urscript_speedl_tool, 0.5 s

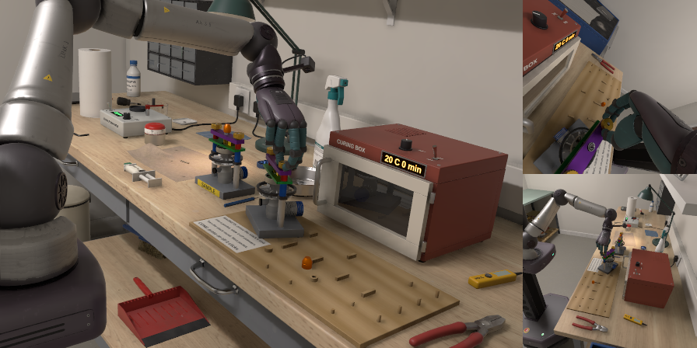R 66 295 997, 0 100 0, 47 -1 -88, 16, tips 13 31 124, 24 60 126, 7 63 125, -10 43 56, -22 42 51. Base. Camera 456, 2 31 95, 100 -7 0

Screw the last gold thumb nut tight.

speedl(in_tool([-0.001, 0.000, 0.000, 0.00, 0.02, 0.16]), a=5)
rq_move(253)
set_thumb([0.004, 0.001, 0.000])
set_index([0.000, 0.000, 0.000])
set_middle([0.000, 0.000, 0.000])
set_ring([0.000, 0.000, 0.000])
set_little([0.000, 0.000, 0.000])
set_base([0.000, 0.000, 0.000])
